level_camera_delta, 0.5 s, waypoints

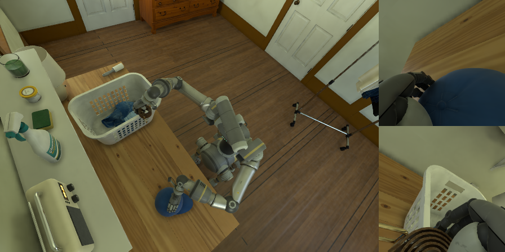R -182 997 655, -1 100 2, -98 0 -21, 24, tips 13 14 104, 20 50 105, 3 50 105, -10 46 102, -23 48 92. L 67 1266 160, 0 100 -1, 33 1 94, 81, tips 13 23 96, 17 -104 94, 3 -106 94, -10 -100 96, -24 -97 79. Camera 1347, 12 86 50, 99 -14 0

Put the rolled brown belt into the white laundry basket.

R421499599505523497485t501536487i496482492m501488494r500495498l500500500 L449501555501460499500t500498501i500503502m501502502r500501501l500502502
